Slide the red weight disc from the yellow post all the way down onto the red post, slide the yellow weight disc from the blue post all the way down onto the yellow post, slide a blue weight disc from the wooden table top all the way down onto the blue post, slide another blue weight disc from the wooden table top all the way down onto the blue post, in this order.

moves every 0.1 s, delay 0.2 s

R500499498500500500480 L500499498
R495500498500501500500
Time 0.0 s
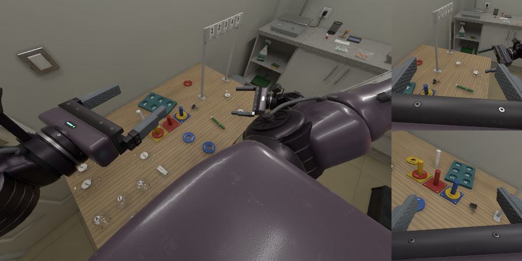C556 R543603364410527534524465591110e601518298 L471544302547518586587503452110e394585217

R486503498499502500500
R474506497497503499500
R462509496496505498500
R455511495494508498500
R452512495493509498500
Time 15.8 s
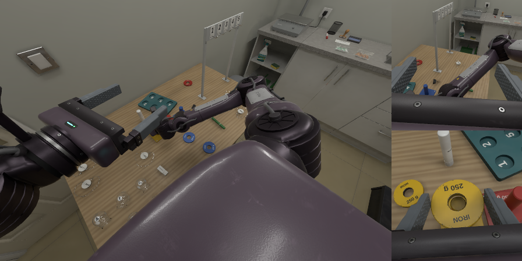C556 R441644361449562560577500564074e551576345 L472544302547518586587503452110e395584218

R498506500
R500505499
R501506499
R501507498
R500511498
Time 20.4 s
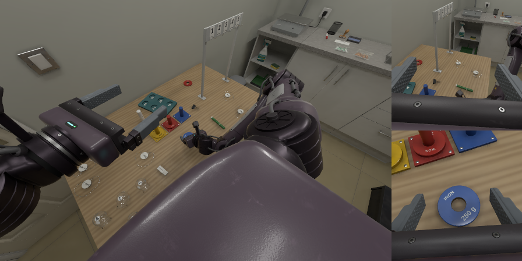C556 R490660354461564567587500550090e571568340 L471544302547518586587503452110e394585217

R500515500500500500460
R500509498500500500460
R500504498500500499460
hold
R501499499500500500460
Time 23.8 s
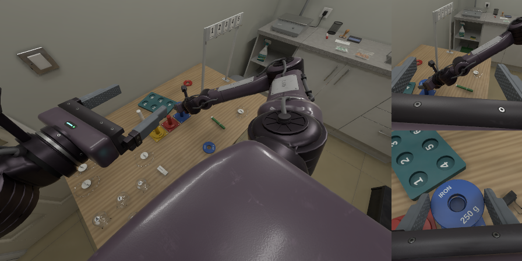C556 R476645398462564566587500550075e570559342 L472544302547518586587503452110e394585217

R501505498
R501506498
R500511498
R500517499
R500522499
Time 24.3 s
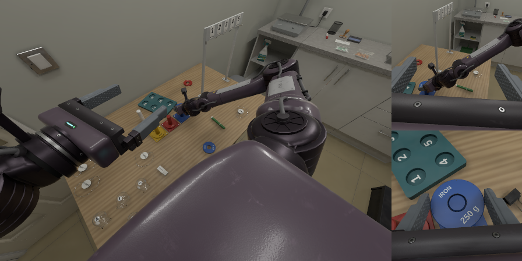C556 R475649398462564566587500550075e568561343 L472544302547518586587503452110e394584217

R500525499
R500523498
R500519498
R501514498
R500509499501500500515
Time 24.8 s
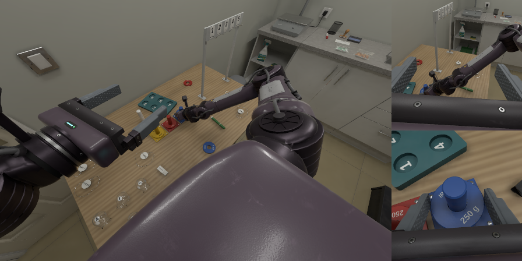C556 R475662398462564566587500550075e562567344 L472544302547518586587503452110e394584217

R500504498
R500501498
hold
hold
hold
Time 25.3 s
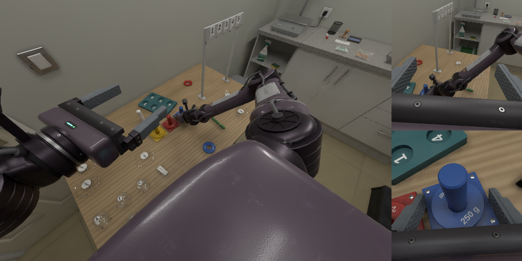C556 R475667398462564567587499550090e560569344 L472544302547518586587503452110e394584217

hold
R501499499
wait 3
R503493493
R507487485
R514481477
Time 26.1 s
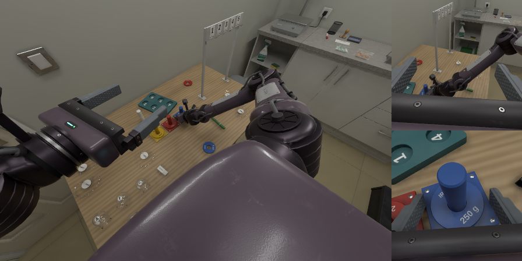C556 R475667398462564567587499550090e560569344 L472544302547518586587503452110e394585217

R519478469
R524480463
R527485460
R528489459499500500500
R529493458
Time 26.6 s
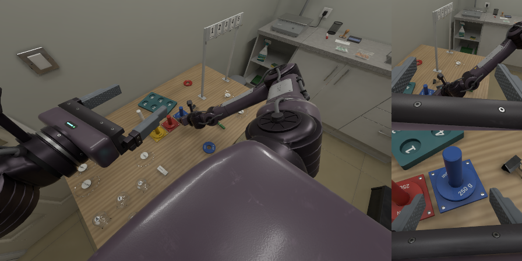C556 R482659387462564567587500550090e572563341 L472544302547518586587503452110e394585217

R529494458
R530495458
R530495458
R530495457
R530495458
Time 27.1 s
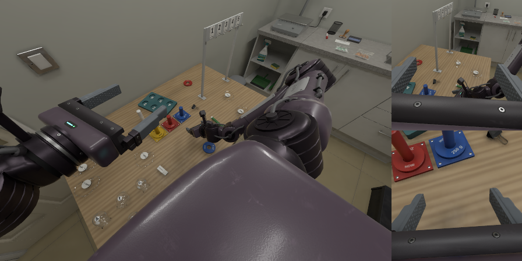C556 R498654364462565566587500550090e583557334 L472544302547518586587503452110e394585217

R529496459
R528501461
R525507467
R514513481e497518499
R504515494
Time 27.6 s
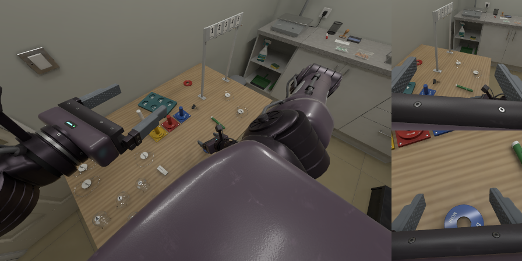C556 R516652340462565566587500550090e585559332 L471544302547518586587503452110e394585218

R500510499
hold
hold
hold
hold
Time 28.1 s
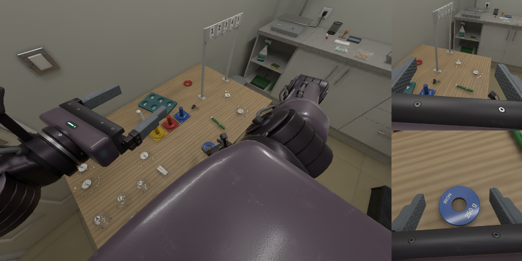C556 R519657336462565566587500550090e584566332 L471544302547518586587503452110e394585217

R499505501
R498511504499500500500
R497517506
R497520506
R498518502
R500514499500500499460
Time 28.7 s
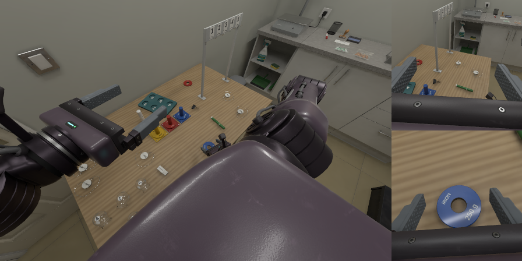C556 R519662338462565565587500550090e583567332 L471544302547518586587503452110e394585217

R500509498500500499460
R500504499500500500460
hold
R500500499
R499500498500500500460
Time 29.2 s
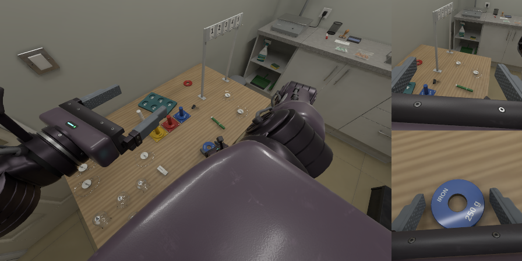C556 R518669339462566565587500550090e580572332 L471544302547518586587503452110e394585217

R499500498500500500490
R499500498500499500490
R499500498500499500490
R500500499
hold
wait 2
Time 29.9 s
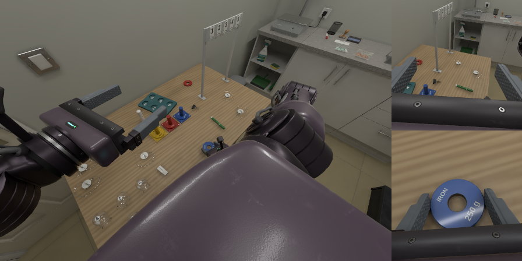C556 R518669339462565565586500550074e580572332 L471544302547518586587503452110e394585217

R500490499
R499480501
R493469510
R486463518
R478469528
R472478536
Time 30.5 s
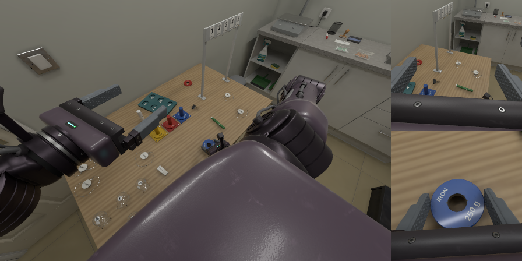C556 R517662341462566565586500550074e583565332 L471544302547518586587503452110e394585217

R470483540
R470485540
R470485540
R471484540
R471484539
